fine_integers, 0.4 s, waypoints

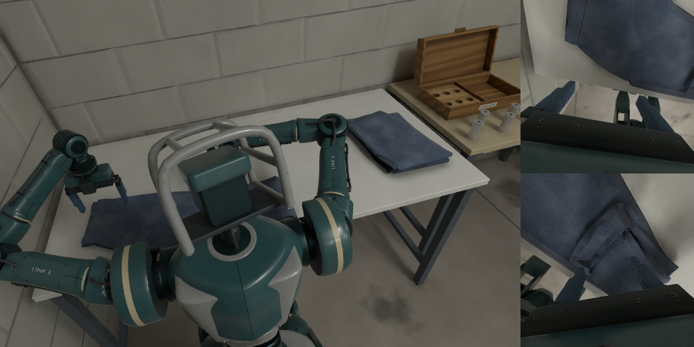R 409 -54 907, 1 1 -100, 83 -56 0, 80. L 351 336 1020, -4 0 -100, 0 -100 0, 110. Base. Camera -371 0 1673, 73 -13 -67, -24 -97 -7
40885,-5353,90717,-27702,-14723,-128,7986,35091,33584,102023,-31379,-47,673,10998,0,0,0

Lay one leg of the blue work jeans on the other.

40903,-9161,88767,-24694,-19441,-135,7986,35077,33564,102005,-31373,-48,680,10998,10,0,0
